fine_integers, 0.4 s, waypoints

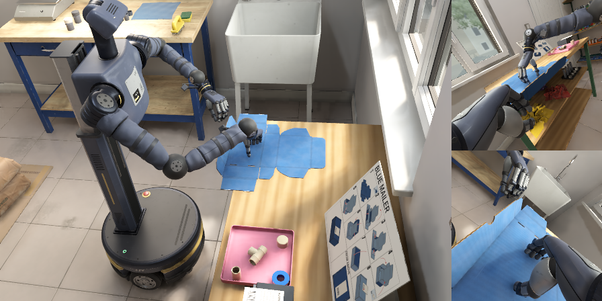R 556 6 797, 1 1 -100, 3 100 1, 61, tips 15 8 124, 21 85 125, 4 83 125, -12 85 122, -26 83 111. L 390 185 816, 17 -41 -89, -79 49 -38, 12, tips 15 -33 124, 21 -60 126, 4 -60 126, -12 -61 122, -28 -62 109. Base. Camera 742 -1330 1961, -16 74 -65, 99 14 -9
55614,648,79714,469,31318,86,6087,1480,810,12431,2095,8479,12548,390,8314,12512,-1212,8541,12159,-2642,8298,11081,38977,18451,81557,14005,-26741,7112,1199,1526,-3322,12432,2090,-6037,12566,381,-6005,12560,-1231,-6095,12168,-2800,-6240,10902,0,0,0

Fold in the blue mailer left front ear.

55575,353,78306,460,31399,-47,5762,1476,1108,12428,2091,8384,12538,401,8398,12483,-1216,8522,12158,-2793,8723,10911,42308,19048,81408,13768,-26790,7004,1163,1548,-3373,12468,2087,-6089,12500,384,-5999,12562,-1232,-6089,12170,-2794,-6236,10904,0,1,0
